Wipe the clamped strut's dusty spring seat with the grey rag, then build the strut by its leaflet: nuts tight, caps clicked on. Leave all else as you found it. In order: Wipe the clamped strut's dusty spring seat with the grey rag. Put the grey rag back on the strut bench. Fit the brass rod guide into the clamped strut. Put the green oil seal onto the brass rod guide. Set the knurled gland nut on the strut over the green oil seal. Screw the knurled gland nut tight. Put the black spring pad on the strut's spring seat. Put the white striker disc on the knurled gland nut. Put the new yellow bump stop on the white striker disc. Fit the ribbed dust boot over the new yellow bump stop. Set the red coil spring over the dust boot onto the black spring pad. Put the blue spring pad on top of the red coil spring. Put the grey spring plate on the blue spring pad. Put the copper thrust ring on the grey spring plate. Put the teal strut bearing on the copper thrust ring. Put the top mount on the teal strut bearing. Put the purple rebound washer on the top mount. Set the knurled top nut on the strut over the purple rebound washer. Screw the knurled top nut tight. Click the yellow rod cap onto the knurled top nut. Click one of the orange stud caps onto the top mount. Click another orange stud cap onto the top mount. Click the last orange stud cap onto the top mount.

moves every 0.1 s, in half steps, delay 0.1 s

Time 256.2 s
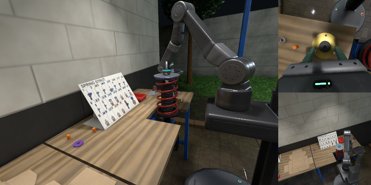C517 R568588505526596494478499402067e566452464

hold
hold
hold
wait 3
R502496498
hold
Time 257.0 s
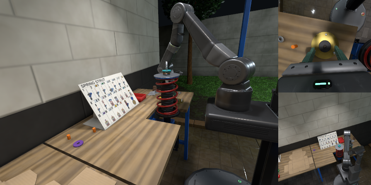C517 R567588505525597494478500402067e566452464

hold
hold
R506520497
R511542494
R511550494
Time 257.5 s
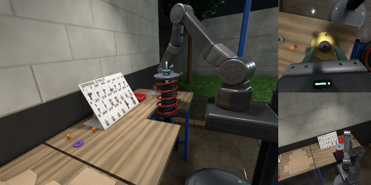C517 R569593505525597494478500402067e565455467

R509546496
R506538497502500502500
R502528498
R500514498
hold
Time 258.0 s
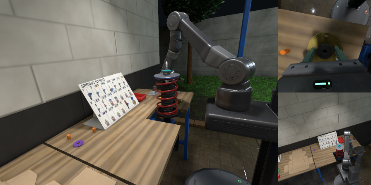C517 R570602504525597495478500402067e562460471

R500500498500500500500
R502500498500500500460
R502500498500500500460
R502500498500500500460
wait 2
R502500498500500500490
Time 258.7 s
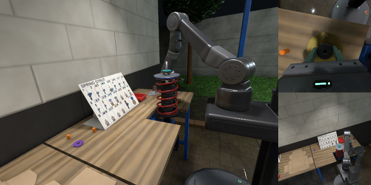C517 R570602504525597494478500402055e562461472

R502500498500500500490
R502500498500500500490
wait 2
R501470496500498500500
R501438492500496500500
R501410486502492500500
R502394477502488500500
R505386471500484500500
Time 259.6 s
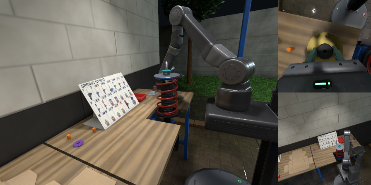C517 R570591503525597496481500402055e566453465

R504386469500480500500
R504388467500478500500
R504388465500478500500
R502388465500480500500
R501388463500480500500
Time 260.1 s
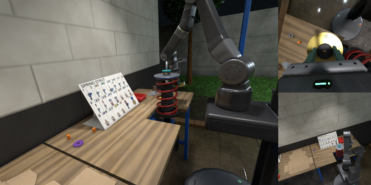C517 R571558494525597501502501400055e583430437

R499388462500478500500
R495390460500476500500
R488394459500474498500
R482398457500472498500
R471404452500472500500
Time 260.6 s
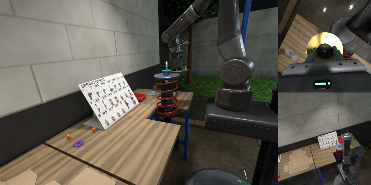C517 R570532485525597506522500402055e597423418

R464410450500470500500
R453420444500468500500
R444432439498466500500
R435454435498468500500
R430474431500470500500
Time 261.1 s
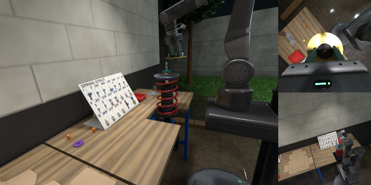C517 R559510470523597513549500413055e610421405

R431496433500476502500
R438512440500480502500
R454520458498486500500
R469520473498492500500
R484512489
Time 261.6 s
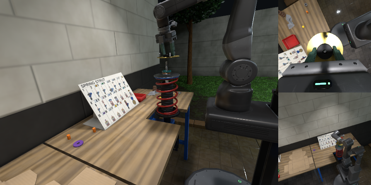C517 R544509454519597517566500425055e609421405

hold
hold
hold
R500496498
hold
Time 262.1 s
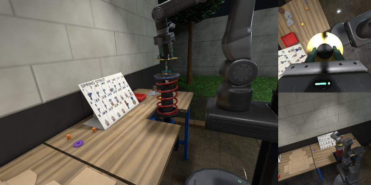C517 R541511453519597517567500426055e608421405

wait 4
R502498502
hold
hold
hold
R500510500
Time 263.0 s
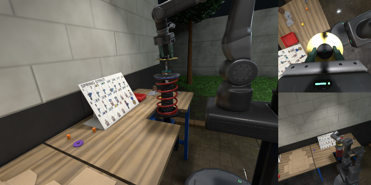C517 R541512453519597517567500426055e608421405

R500524500502500500500
R500534500
R502538498
R500544498
R500542500
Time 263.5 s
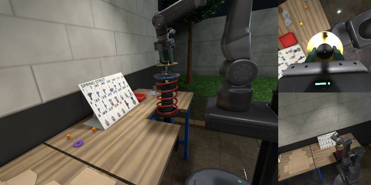C517 R541520453519597518567500426055e604421406

R500536500
R500526498
R500512498
hold
hold
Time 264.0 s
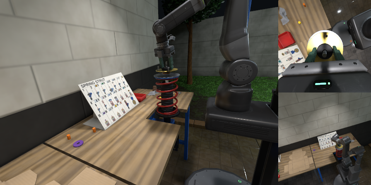C517 R541528453519597518567500426055e600422407

R500500500500500500513
hold
hold
hold
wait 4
R502474500
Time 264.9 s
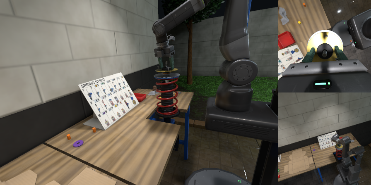C517 R541528453519597518567500426068e599422407

R499448496500498500500
R487440486500490500500
R473446476500482500496
R464462468502478498500
R454480462504476497500
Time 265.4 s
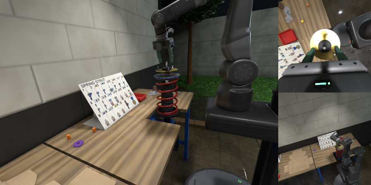C517 R538516450518597519572500431068e605421406

R437502455504474497500
R421522447506472497500
R412538443507472495500
R410546443508472497500
R411550445508474497500
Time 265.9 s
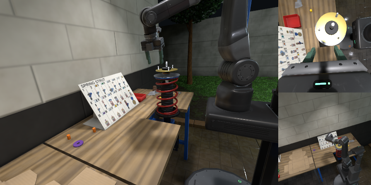C517 R518520435516594529588500453064e587424403

R413552447508476497500
R413554449508476499500
R413556449508474499500
R414556451510474498500
R414556451510474500500
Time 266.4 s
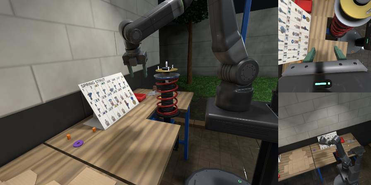C517 R493534421511591540597499476064e563434395

R414558453508474501500
R416558454508472501500
R417560456510470500500
R417560458511470502500
R417560458511470502500
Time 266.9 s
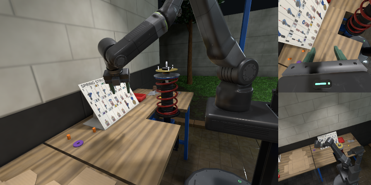C517 R472549409501587549600499499064e546445386

R417560460511468502500
R417560460511468504500
R418560462511466506500
R418560462511466506500
R420562462511464506500
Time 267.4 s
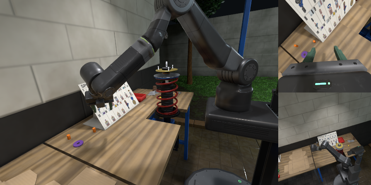C517 R449566397484581556596500528064e531464376

R420562464511464506500
R420560464509464506500
R425556467509466506500
R436550471508470509500
R451538478505476507500
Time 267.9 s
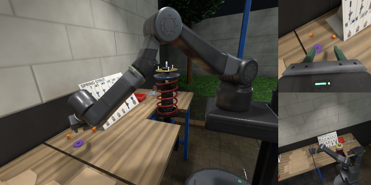C517 R427583387462574556582499557064e520484370

R467524486503482506500
R483510495
R496500501
hold
hold
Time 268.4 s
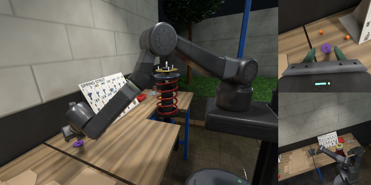C517 R419589383453571552574500567064e517492369

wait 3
R504496501
hold
R502496502
hold
hold
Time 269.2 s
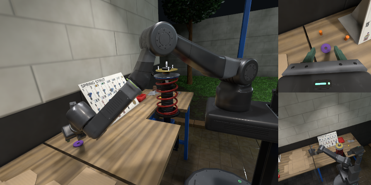C517 R419589383452571552574500567064e517491369

R494514513
R486532525
R485542529
R486540525
R492536514
R497530507
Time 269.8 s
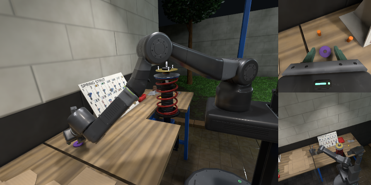C517 R416598388453571552574500567064e513499372

R502514502
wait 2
R502498502500500500460
R502498502500500500460
R502498502500500500460
hold
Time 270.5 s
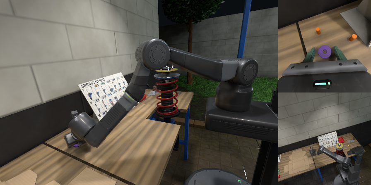C517 R415602389453571552574500567064e512503372

hold
hold
hold
R502498500500500502460
R502498500500500502490
R502498502500500500490
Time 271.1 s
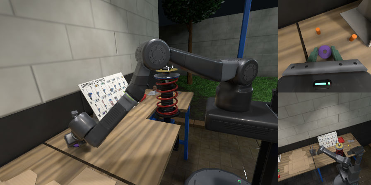C517 R415602389452570552574500567047e512503372

R502498502500500500490
hold
hold
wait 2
R509466502
R520434509500502500500
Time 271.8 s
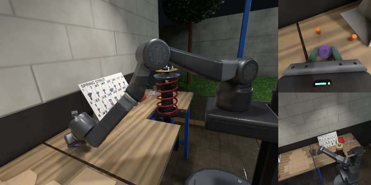C517 R415602389452571552574500567047e512503372

R544414518500506500500
R568412526500510500500
R585410533500512500500
R592414538500512498500
R595418542500514498500
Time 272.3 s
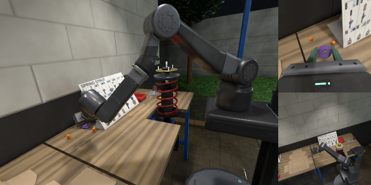C517 R433577396456571556579500561047e524473376

R595420544500514500500
R598420545502514500500
R598422547502514500500
R598424547500514500500
R598424549500514498500
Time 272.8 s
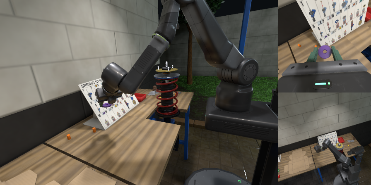C517 R459556408463570561586501551047e543449383

R598424549500516498500
R596426549500516500500
R597426551502514500500
R599426553500514500500
R599428553500514500500
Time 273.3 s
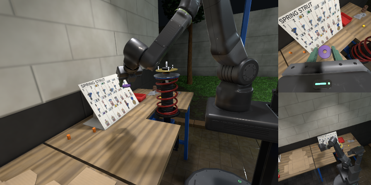C517 R482538420471570565591500541047e561435390

R599428551500516498500
R599430553502516498500
R600432555502516500500
R600434555500516500500
R602438555500518500500
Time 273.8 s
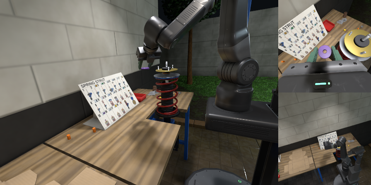C517 R509519435480570568596500528047e590424399

R600448557500520500500
R596460556500520498500
R585478552502520498500
R572494548502520500500
R552506537502516500500
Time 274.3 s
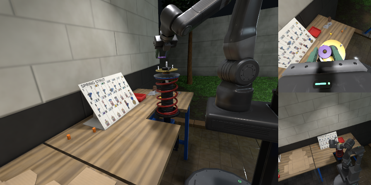C517 R534509449492571570599500511047e615421404

R535512522500512500500
R516508511
R505502503
hold
hold
hold
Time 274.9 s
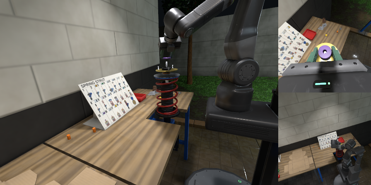C517 R540511453497571571600500504047e619421404

hold
hold
R498502500
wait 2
R500500500
hold
R500502500
R500512500
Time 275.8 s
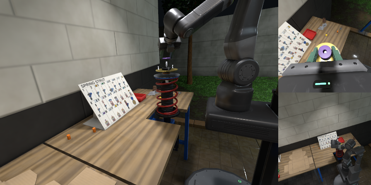C517 R540511453497571571600500504047e618421404

R500522502
R500526502500500498500
R500528500
R500532500
R500534500
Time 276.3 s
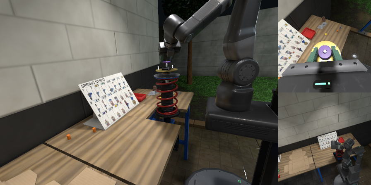C517 R540518454498571571600499504046e614421404

R500530500
R500522500
R500512500
R500504500
hold
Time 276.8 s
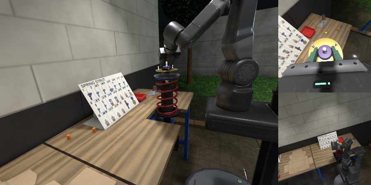C517 R540524454498571571600499504046e608421404

hold
R500500500500500500518
hold
hold
hold
R500500500
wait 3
R500474500
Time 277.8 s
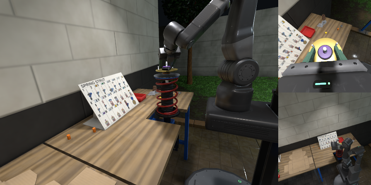C517 R540524454498571571600499504064e608421404

R501452504500502500500
R506456521496506501500
R512472543492512501482
R518492564488518500500
R523510579484520501500
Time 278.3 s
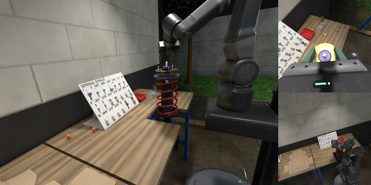C517 R541515458500573569600500499064e614421404

R531530592482518501500
R540546596482516501500
R544558596484512503500
R544564594484510503500
R545568591484508503500
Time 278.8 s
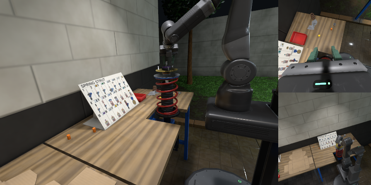C517 R551526485509584553599500483046e601422410

R547570589484508503500
R548572587484506503500
R548574585484506503500
R548576583484506503500
R547576581483504505500
